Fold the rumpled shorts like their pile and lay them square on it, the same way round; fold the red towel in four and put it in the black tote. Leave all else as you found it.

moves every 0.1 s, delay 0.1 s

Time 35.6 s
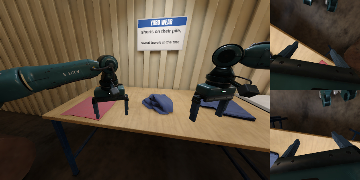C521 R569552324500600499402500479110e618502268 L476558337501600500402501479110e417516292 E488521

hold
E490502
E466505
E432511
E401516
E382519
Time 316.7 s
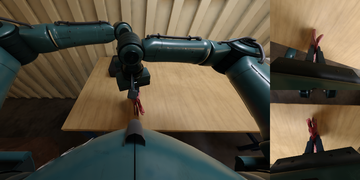C548 R501576320507599515406511469009e573531317 L495576343515599493594488531009e419521313 E500548

R505492511501482498500 L492492505501482498500
R505492511501483498500 L491492505501482498500
R504492512502483498500 L491492505501482498500e489492494
R504492511502482498500 L491492505501483498500e489491493
R505492511502482498500 L491492506501483498500
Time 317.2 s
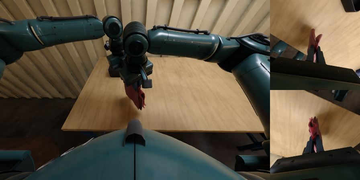C548 R503573325505598519419515444009e576529316 L491573345519598499581485557009e414519311 E500548

R504493513503482498500 L492493505502482498500
R502494516503482498500 L495494504503482498500
R502494516504482498500 L495495504504482498500
R502494517504482498500 L495494503504482498500
R502494516504482498500 L496493503504482498500
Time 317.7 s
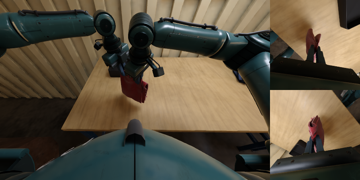C548 R505569333502597525442521421009e579528315 L487569348521597510558479579009e409516308 E500548

R502494516504482498500 L496494503503482499500e496490495
R502494517505482499500 L495495503503482499500e497489495
R502494517505482499500 L495494503504482498500e497491495
R501494516504482498500 L495494504504482498500e497493495
R501494516504482498500 L494494504504482498500e498491495
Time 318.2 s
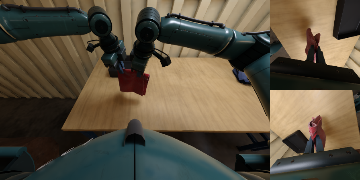C548 R506566342495595531470528409009e583528314 L484566349518595523529472591009e407512305 E500548

R502494516505482498500 L494494503504482498500
R502494515504483499500 L495494502503483498500
R501497509502490499500 L496497502502489500500
R501499504501496499500
hold
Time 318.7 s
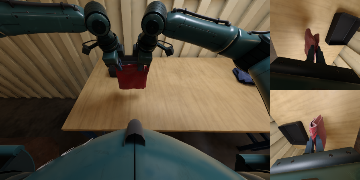C548 R506563349488593534498534406009e585528313 L482563351513593534502466594009e406508303 E500548

hold
hold
hold
hold
hold
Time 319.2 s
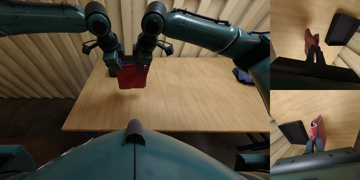C548 R506563349488593534499534406009e585528313 L482563351513593534502466594009e406508303 E500548

hold
hold
hold
hold
hold
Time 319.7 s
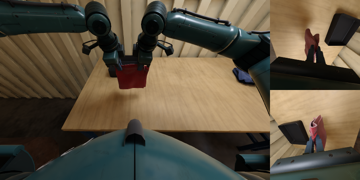C548 R506563349488593534499534406009e585528313 L482563351513593534502466594009e406508303 E500548

hold
hold
hold
hold
hold
